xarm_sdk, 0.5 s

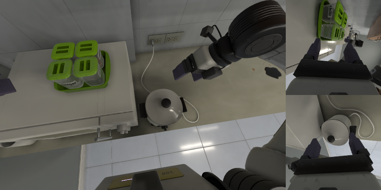R 382 -190 1141, 9 37 -93, 4 -93 -37, 83. L 373 302 1244, 49 -71 -51, 2 -57 82, 68. Base. Camera 215 -8 1431, 36 -5 -93, -14 -99 0
right.set_servo_cartesian([382.4, -190.3, 1140.6, -158.4, -5.5, 0.2])
right.set_gripper_position(746)
left.set_servo_cartesian([373.3, 302.2, 1244.3, 121.7, -15.7, 25.3])
left.set_gripper_position(617)
base.move(0.0, 0.0, 0.0)

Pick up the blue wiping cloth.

right.set_servo_cartesian([353.8, -306.7, 1121.9, -177.3, -0.9, 5.8])
right.set_gripper_position(846)
left.set_servo_cartesian([330.2, 280.4, 1271.0, 121.7, -15.7, 25.3])
left.set_gripper_position(850)
